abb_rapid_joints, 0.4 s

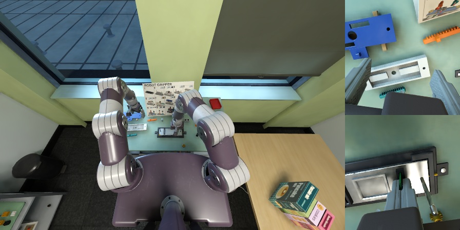R joints -24 53 40 75 0 13 24, 405 -34 48, -1 0 -100, -1 -100 0, 4. L joints 11 61 12 78 0 30 -35, 516 280 123, 0 0 -100, -39 -92 0, 94. Torso joints 829. Base. Head 0 58. Camera 12 2 911, 53 0 -85, 0 -100 0
T_ROB_R: MoveAbsJ [-24.2,52.6,39.7,74.7,0.3,13.3,24.3], vmax, fine, tool0;
T_ROB_R: g_MoveTo 3.7;
T_ROB_L: MoveAbsJ [11.4,60.6,11.7,78.1,0.4,29.6,-34.7], vmax, fine, tool0;
T_ROB_L: g_MoveTo 93.6;
Set_torso [829.3];
Set_base [0.0,0.0,0.0];
Set_head [0.1,57.7];

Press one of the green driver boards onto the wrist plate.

T_ROB_R: MoveAbsJ [-24.2,55.0,39.3,72.8,0.4,13.3,24.2], vmax, fine, tool0;
T_ROB_R: g_MoveTo 0.0;
T_ROB_L: MoveAbsJ [11.4,61.0,11.4,77.5,0.4,30.2,-34.7], vmax, fine, tool0;
T_ROB_L: g_MoveTo 94.0;
Set_base [0.1,-0.1,0.0];
